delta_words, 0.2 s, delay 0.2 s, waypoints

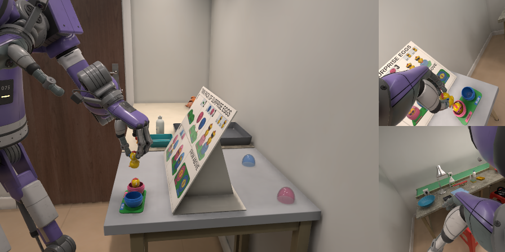R -261 79 453, 65 67 -36, -49 0 -87, 96, tips 15 -12 123, 21 106 124, 4 106 125, -13 107 122. L -144 276 719, 5 100 4, -94 4 34, 17, tips 16 -30 124, 24 -62 126, 7 -62 126, -10 -42 59. Base. Camera 408, 0 27 96, 100 -1 0

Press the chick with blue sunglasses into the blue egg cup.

R right 0 L right 2 down 8 near 49 ccw 23 tipright 1 close 15t499495499i500502499m500504498r500500499 B500500500
